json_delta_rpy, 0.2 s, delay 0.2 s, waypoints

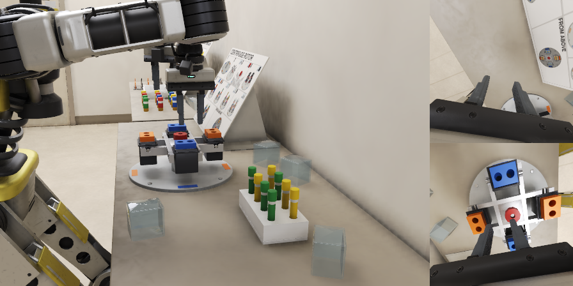R 366 44 133, 0 0 -100, -100 0 0, 34. L 329 334 171, 0 0 -100, 82 -57 0, 46. Base. Camera 225 -960 367, 19 94 -28, 98 -19 0

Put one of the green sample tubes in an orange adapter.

{"right": {"position": {"x": 37.4, "y": -119.6, "z": 0.0}, "rotation": {"roll": -0.2, "pitch": 0.1, "yaw": 0.0}, "grip": 0.24}, "left": {"position": {"x": 0.0, "y": 0.5, "z": -0.8}, "rotation": {"roll": 0.3, "pitch": -0.3, "yaw": -0.3}}, "base": {"forward": -0.5, "left": 0.0, "turn_left": 0.0}}
